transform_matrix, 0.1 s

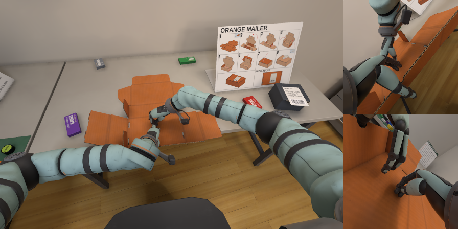R 494 -4 10, 2 18 -98, 10 98 18, 0, tips 11 51 100, 18 35 99, 4 35 99. L 392 1 36, 12 -2 -99, -98 18 -13, 70, tips 14 3 105, 18 -80 105, 3 -80 106. Base. Head -8 49. Camera 109 -12 586, 59 -10 -80, -15 -99 1
right matrix: -0.995 0.099 0.024 0.494 0.101 0.979 0.177 -0.004 -0.006 0.178 -0.984 0.010; gripper: 0.000; thumb: 0.011 0.051 0.100; index: 0.018 0.035 0.099; middle: 0.004 0.035 0.099
left matrix: -0.182 -0.975 0.124 0.392 -0.983 0.180 -0.025 0.001 0.002 -0.126 -0.992 0.036; gripper: 0.070; thumb: 0.014 0.003 0.105; index: 0.018 -0.080 0.105; middle: 0.003 -0.080 0.106
base: 0.000 0.000 0.000
head: -0.148 0.847

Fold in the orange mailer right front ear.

right matrix: -0.995 0.100 0.018 0.493 0.102 0.980 0.173 -0.005 0.000 0.174 -0.985 0.000; thumb: 0.014 0.058 0.095; index: 0.018 0.029 0.098; middle: 0.004 0.035 0.101
left matrix: -0.183 -0.975 0.122 0.411 -0.983 0.181 -0.027 0.001 0.004 -0.125 -0.992 0.022; thumb: 0.013 0.002 0.104; index: 0.018 -0.081 0.105
